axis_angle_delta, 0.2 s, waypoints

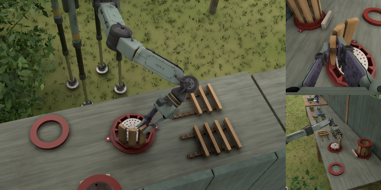R 893 -244 946, -2 -83 -56, -100 2 0, 16. Base. Camera 1361 -658 2058, -44 37 -82, 59 81 5

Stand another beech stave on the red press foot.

position: 0.0 0.0 0.3; rotation: 0.83 -0.37 -0.41 0.1; gripper: 3.0
base: 0.0 0.0 0.0
